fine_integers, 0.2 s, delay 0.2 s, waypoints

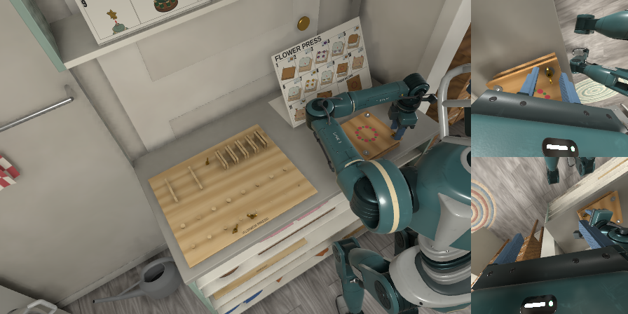R 286 -205 321, 0 0 -100, 0 100 0, 110. L 375 -42 77, 0 0 -100, -97 22 0, 41. Base. Camera -301 538 980, 62 0 -79, -15 -98 -12
28646,-20526,32148,-4,-31416,0,11000,37486,-4244,7748,19573,-24544,13,4127,0,0,0

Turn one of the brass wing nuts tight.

28643,-20526,32146,-9,-31416,1,11000,37449,-4187,7650,28719,-12680,10,4127,22,-42,-6
